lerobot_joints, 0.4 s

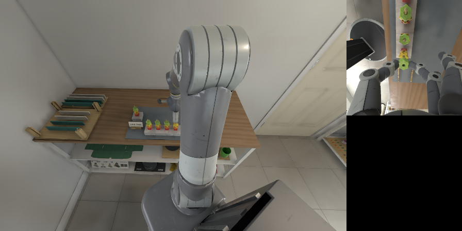R joints 32 10 7 123 -17 56 -4, 436 -186 169, -1 0 -100, 82 -57 0, 21, tips 0 -24 175, 30 94 176, 0 20 178, -30 96 176. Torso joints 702. Base. Head -33 49. Camera 5 114 788, 55 -36 -75, -55 -84 0
{"j1.pos": 32.4, "j2.pos": 9.9, "j3.pos": 6.7, "j4.pos": 122.8, "j5.pos": -16.6, "j6.pos": 55.7, "j7.pos": -4.3, "grip.pos": 13, "thumb_x.pos": 0.0, "thumb_y.pos": -24.3, "thumb_z.pos": 175.5, "index_x.pos": 30.3, "index_y.pos": 94.5, "index_z.pos": 175.8, "middle_x.pos": 0.0, "middle_y.pos": 19.5, "middle_z.pos": 177.6, "ring_x.pos": -30.3, "ring_y.pos": 95.7, "ring_z.pos": 175.7, "t1.pos": 702.0, "forward.pos": 0.0, "left.pos": 0.0, "turn_left.pos": 0.0, "pan.pos": -33.1, "tilt.pos": 48.9}

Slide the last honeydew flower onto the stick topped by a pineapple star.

{"j1.pos": 35.2, "j2.pos": 13.4, "j3.pos": 9.7, "j4.pos": 124.8, "j5.pos": -16.4, "j6.pos": 49.2, "j7.pos": -0.9, "grip.pos": 4, "thumb_x.pos": 0.0, "thumb_y.pos": -17.5, "thumb_z.pos": 172.6, "index_x.pos": 30.3, "index_y.pos": 94.5, "index_z.pos": 175.7, "middle_x.pos": 0.0, "middle_y.pos": 8.9, "middle_z.pos": 173.7, "ring_x.pos": -30.3, "ring_y.pos": 95.3, "ring_z.pos": 175.9, "t1.pos": 702.2, "forward.pos": 0.0, "left.pos": 0.0, "turn_left.pos": 0.0, "pan.pos": -33.0, "tilt.pos": 48.9}
